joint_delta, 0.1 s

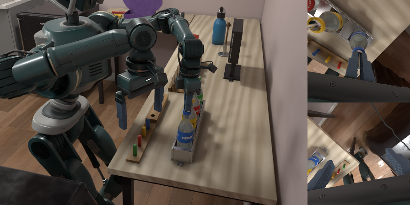R joints 148 64 -126 96 -66 106 -123, 402 -389 344, 0 0 -100, -50 -86 0, 110. L joints 106 -4 -99 66 -71 87 -88, 477 -83 210, 0 0 -100, 41 -91 0, 6. Torso joints 387. Base. Camera 604 -1051 773, -22 84 -49, 97 26 2

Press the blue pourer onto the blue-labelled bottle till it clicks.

R500501500502499499501500 L501500500501500500500494
